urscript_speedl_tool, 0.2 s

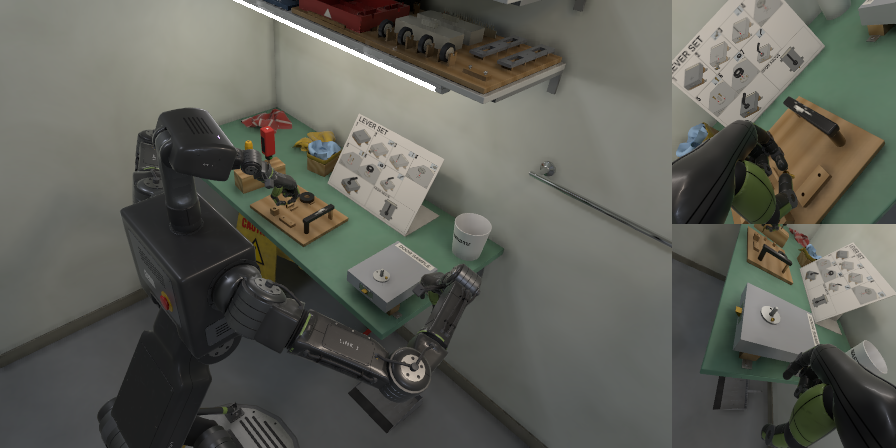R 291 1025 931, 1 100 1, -25 -1 97, 40, tips 15 9 125, 15 85 125, 6 44 74, -10 40 66, -21 39 59. L -128 1051 1403, 3 100 2, -89 4 -46, 0, tips 18 -35 106, 19 -54 108, 7 -44 66, -10 -41 59, -22 -40 54. Base. Camera 1147, 2 63 78, 100 -4 0

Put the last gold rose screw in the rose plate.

speedl(in_tool([0.000, 0.000, 0.000, 0.00, 0.00, 0.00]), a=5) # right
rq_move(147) # right
set_thumb([0.000, 0.000, 0.000]) # right
set_index([0.000, 0.000, 0.000]) # right
set_middle([0.000, 0.000, 0.000]) # right
set_ring([0.000, 0.000, 0.000]) # right
set_little([0.000, 0.000, 0.000]) # right
speedl(in_tool([0.215, -0.063, -0.078, -0.03, -0.01, -0.05]), a=5) # left
rq_move(255) # left
set_thumb([0.000, 0.000, 0.000]) # left
set_index([0.000, 0.000, 0.000]) # left
set_middle([0.000, 0.000, 0.000]) # left
set_ring([0.000, 0.000, 0.000]) # left
set_little([0.000, 0.000, 0.000]) # left
set_base([0.000, 0.000, 0.00])
